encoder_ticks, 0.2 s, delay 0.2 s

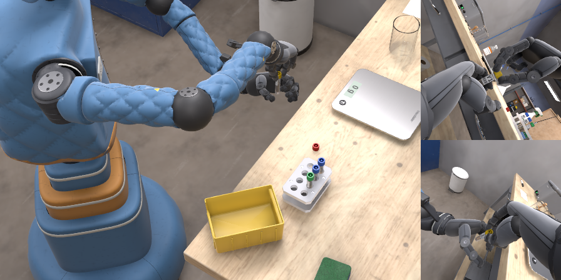R joints 109 32 -110 89 91 -40 15, 614 -97 36, 0 0 -100, 72 70 0, 8, tips 15 33 124, 24 57 124, 6 57 123, -14 43 56. L joints 64 4 -100 58 96 44 72, 616 -140 -5, 16 -95 28, -99 -17 -1, 27, tips 17 -15 123, 25 -54 105, 6 -64 113, -15 -70 109. Torso joints 307. Camera 314 -1375 1409, 5 62 -78, 98 -17 -7
3286,2414,796,3061,3085,1589,2216,8,15,33,124,24,57,124,6,57,123,-14,43,56,2779,2091,912,2710,3137,2551,2867,27,17,-15,123,25,-54,105,6,-64,113,-15,-70,109,307

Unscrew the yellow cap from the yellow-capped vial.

3312,2380,773,3135,2815,1464,2747,0,18,50,118,23,49,121,6,49,119,-13,43,57,2804,2159,941,2833,3286,2435,2637,29,17,-15,123,25,-55,108,6,-66,116,-15,-73,112,307
